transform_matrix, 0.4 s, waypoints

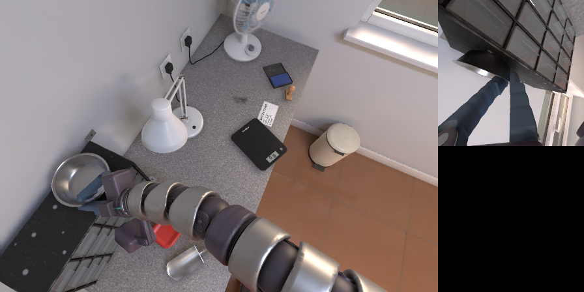R 167 860 1239, -20 80 -57, -74 -50 -45, 10. Camera 176 525 1874, 38 7 -92, 30 -95 5
matrix: 0.646 -0.738 -0.195 0.167 -0.337 -0.505 0.795 0.860 -0.685 -0.448 -0.574 1.239; gripper: 0.010

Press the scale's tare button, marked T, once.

matrix: 0.646 -0.738 -0.195 0.167 -0.337 -0.505 0.795 0.860 -0.685 -0.448 -0.575 1.239; gripper: 0.037
